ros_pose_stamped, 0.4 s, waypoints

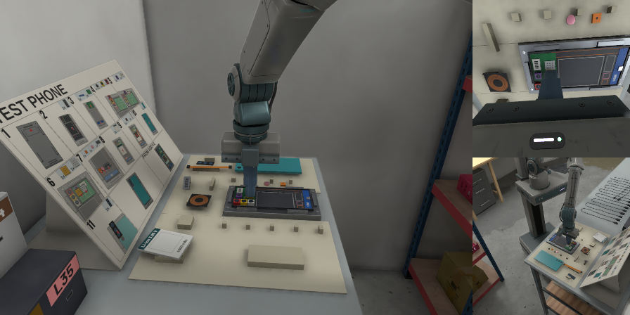R 602 -143 34, 0 0 -100, -94 -34 0, 0. Camera 391 393 390, 37 -82 -44, -91 -41 -1
pose: {position: {x: 0.6023, y: -0.1433, z: 0.0340}, orientation: {x: 0.819, y: -0.574, z: 0.001, w: 0.001}}
gripper: {position: 0.0000}

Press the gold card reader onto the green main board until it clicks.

pose: {position: {x: 0.6025, y: -0.1428, z: 0.0204}, orientation: {x: 0.819, y: -0.574, z: 0.001, w: 0.001}}
